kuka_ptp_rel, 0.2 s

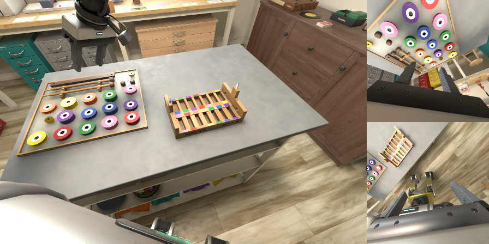R joints 163 32 -116 88 -31 110 -127, 302 -159 474, 0 0 -100, 0 -100 0, 110. L joints 128 50 -133 95 -84 100 -71, 427 394 186, -18 45 -88, -94 19 29, 59. Torso joints 424. Base. Head 16 52. Camera 112 21 430, 59 17 -79, 27 -96 0

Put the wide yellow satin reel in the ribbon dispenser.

R: PTP_REL {A1 0.02, A2 -0.01, A3 0.01, A4 -0.05, A5 0.01, A6 0.05, A7 -0.01}
L: PTP_REL {A1 -5.64, A2 2.32, A3 0.13, A4 -2.73, A5 -6.41, A6 0.56, A7 9.69}
